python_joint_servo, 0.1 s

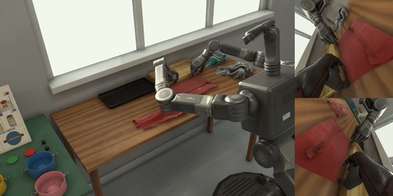R joints 88 28 -63 69 91 -68 -57, 665 -105 28, 27 -2 -96, 8 100 1, 26, tips 15 18 124, 15 75 126, 6 43 74, -10 40 66, -22 39 60. L joints 92 29 -70 68 97 -65 -59, 669 106 30, 28 1 -96, -7 100 -1, 26, tips 15 -19 124, 15 -75 125, 7 -44 74, -10 -40 66, -21 -39 59. Torso joints 146. Base. Camera -529 1038 937, 71 -44 -55, -56 -82 -6
right.servo_j([1.528, 0.495, -1.102, 1.208, 1.580, -1.186, -1.001])
right.gripper.move(0.026)
right.move_thumb(0.015, 0.018, 0.124)
right.move_index(0.015, 0.075, 0.126)
right.move_middle(0.006, 0.043, 0.074)
right.move_ring(-0.010, 0.040, 0.066)
right.move_little(-0.022, 0.039, 0.060)
left.servo_j([1.599, 0.510, -1.226, 1.179, 1.688, -1.127, -1.036])
left.gripper.move(0.026)
left.move_thumb(0.015, -0.019, 0.124)
left.move_index(0.015, -0.075, 0.125)
left.move_middle(0.007, -0.044, 0.074)
left.move_ring(-0.010, -0.040, 0.066)
left.move_little(-0.021, -0.039, 0.059)
torso.move(0.146)
base.move(0.000, 0.000, 0.000)

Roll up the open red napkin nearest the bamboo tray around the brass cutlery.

right.servo_j([1.519, 0.490, -1.097, 1.187, 1.594, -1.193, -1.047])
right.gripper.move(0.025)
right.move_index(0.015, 0.075, 0.125)
right.move_little(-0.021, 0.039, 0.060)
left.servo_j([1.587, 0.499, -1.219, 1.148, 1.702, -1.136, -1.089])
left.move_ring(-0.010, -0.040, 0.065)
